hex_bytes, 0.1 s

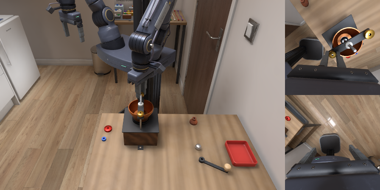R -341 372 971, 0 100 0, -79 0 61, 110. L -5 501 668, 0 100 1, -61 0 -79, 24. Base. Camera 1500, 0 61 80, 100 0 0

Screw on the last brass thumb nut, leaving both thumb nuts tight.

800800800800800800000800800800800800800DDF800800800
